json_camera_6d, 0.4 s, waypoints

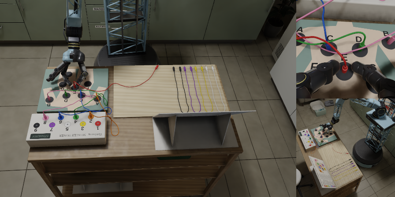R -401 -89 1431, -3 99 12, -100 -2 -10, 20, tips 0 -23 176, 30 124 157, 0 21 178, -30 125 157. Base. Camera 1970, 6 -60 -80
{"arm": {"position": [-0.401, -0.089, 1.431], "rotation": [0.093, 0.123, -0.988, -0.995, -0.023, -0.096], "gripper": 0.020, "thumb": [0.000, -0.023, 0.176], "index": [0.030, 0.124, 0.157], "middle": [0.000, 0.021, 0.178], "ring": [-0.030, 0.125, 0.157]}, "base": [0.000, 0.000, 0.000]}

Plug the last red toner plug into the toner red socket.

{"arm": {"position": [-0.388, -0.155, 1.390], "rotation": [0.092, 0.122, -0.988, -0.995, -0.023, -0.096], "gripper": 0.020, "thumb": [0.000, -0.022, 0.176], "index": [0.030, 0.125, 0.157], "middle": [0.000, 0.021, 0.178], "ring": [-0.030, 0.124, 0.157]}, "base": [0.000, 0.000, 0.000]}
